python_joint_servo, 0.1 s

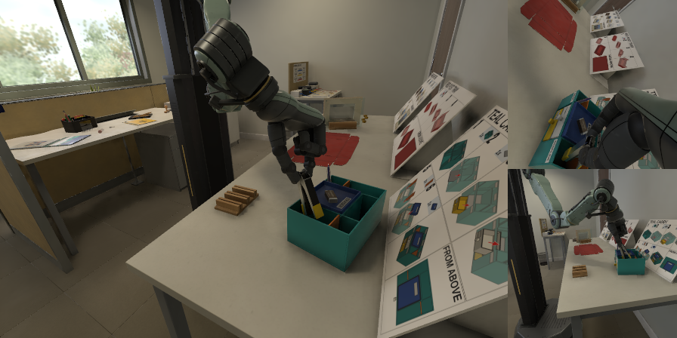R joints 39 32 80 43 -110 -106, 604 -258 948, 29 -7 -95, 22 98 0, 7, tips 22 38 149, 21 73 150, 8 54 77, -14 52 68. Torso joints 686. Base. Camera 832 -624 1154, -64 64 -41, 73 68 -7
arm.servo_j([0.687, 0.563, 1.401, 0.758, -1.921, -1.851])
arm.gripper.move(0.007)
arm.move_thumb(0.022, 0.038, 0.149)
arm.move_index(0.021, 0.073, 0.150)
arm.move_middle(0.008, 0.054, 0.077)
arm.move_ring(-0.014, 0.052, 0.068)
torso.move(0.686)
base.move(0.000, 0.000, 0.000)

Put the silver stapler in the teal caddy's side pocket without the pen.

arm.servo_j([0.685, 0.584, 1.341, 0.752, -1.917, -1.866])
arm.gripper.move(0.000)
arm.move_thumb(0.022, 0.044, 0.147)
arm.move_index(0.022, 0.068, 0.149)
arm.move_ring(-0.013, 0.051, 0.068)
